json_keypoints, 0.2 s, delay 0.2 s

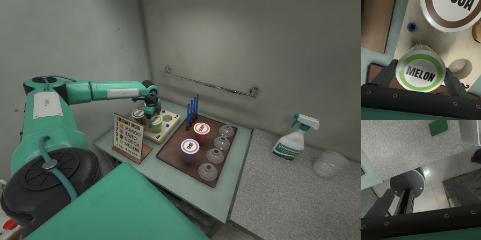R 489 -306 450, 0 0 -100, 0 -100 0, 110. L 500 573 121, 0 -1 -100, 94 35 0, 88. Base. Head 40 42. Camera 119 56 692, 57 48 -67, 64 -77 0
{"right": {"points": [489.5, -306.2, 569.7, 489.2, -241.2, 449.7, 489.3, -371.2, 449.8]}, "left": {"points": [500.0, 574.1, 241.5, 550.9, 592.3, 121.5, 450.0, 554.1, 121.4]}, "base": [0.0, 0.0, 0.000], "head": [0.700, 0.733]}

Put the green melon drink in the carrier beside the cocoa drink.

{"right": {"points": [489.0, -307.0, 569.7, 488.9, -241.9, 449.8, 489.0, -371.9, 449.7]}, "left": {"points": [498.8, 573.2, 239.4, 557.7, 594.6, 119.8, 441.8, 550.7, 119.1]}, "base": [0.1, -0.1, 0.000]}
